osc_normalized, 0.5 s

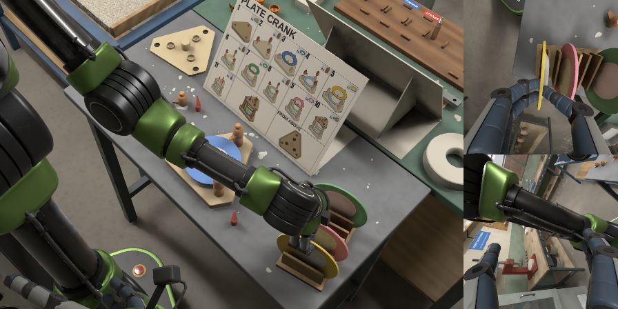R 122 -347 1419, -52 79 -32, 55 2 -84, 126, tips 0 -75 146, 12 74 147, -12 74 147. L 530 -241 1016, 6 -12 -99, 80 60 -2, 0, tips 0 8 144, 12 -7 146, -12 -7 146. Base. Camera 228 -602 2019, 19 51 -84, 94 -35 0

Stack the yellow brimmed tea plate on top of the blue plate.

[0.000, 0.000, 0.000, 0.000, 0.000, 0.000, -1.00, 0.000, 0.000, 0.000, 0.000, 0.000, 0.000, 0.000, 0.000, 0.000, -0.002, -0.004, 0.587, 0.000, 0.000, 0.000, 1.00, 0.000, 0.003, 0.006, 0.000, 0.000, 0.000, 0.000, 0.000, 0.000, 0.000, 0.000, 0.000]
